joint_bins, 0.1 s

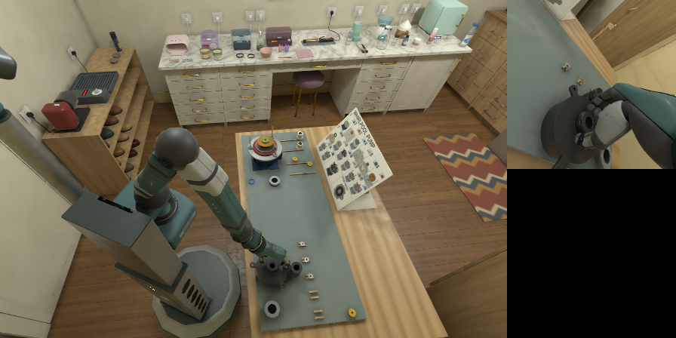R joints 89 25 136 -20 -20, 68 -446 964, -20 -6 -98, 28 -96 0, 50, tips 15 14 124, 22 80 126, 4 79 125. Torso joints 720. Base. Camera -245 -501 1921, 58 24 -78, 37 -93 0

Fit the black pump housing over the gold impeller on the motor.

128 128 128 128 128 117 128 132 128 127 123 128 128 125 128 128 128 128 128
